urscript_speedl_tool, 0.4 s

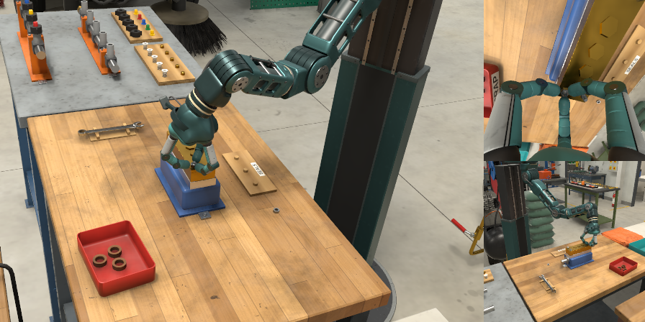R -42 692 1007, 3 99 14, 96 -7 26, 15, tips 0 -16 136, 14 8 136, -14 8 136. Base. Camera 807, 5 55 83, 100 -9 0

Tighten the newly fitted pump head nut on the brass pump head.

speedl(in_tool([0.000, 0.000, 0.000, 0.00, 0.00, 0.00]), a=5)
rq_move(243)
set_thumb([0.000, 0.012, 0.000])
set_index([-0.010, -0.005, 0.000])
set_middle([0.009, -0.004, -0.001])
set_base([0.000, 0.000, 0.000])
